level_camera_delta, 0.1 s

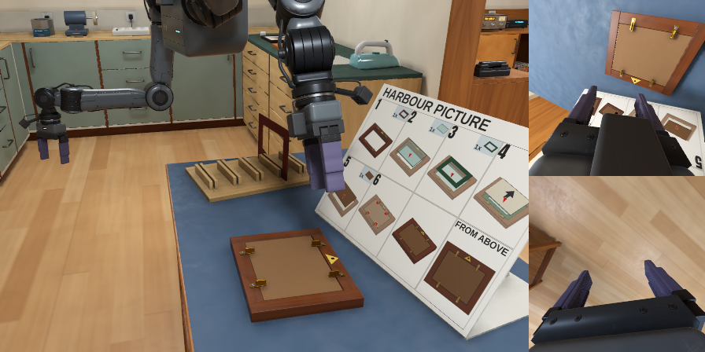R -724 584 1529, -2 99 -11, -88 3 48, 94. L 98 302 682, 14 93 -35, -19 37 91, 70. Base. Camera 1319, 0 39 92, 100 0 0

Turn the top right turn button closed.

done
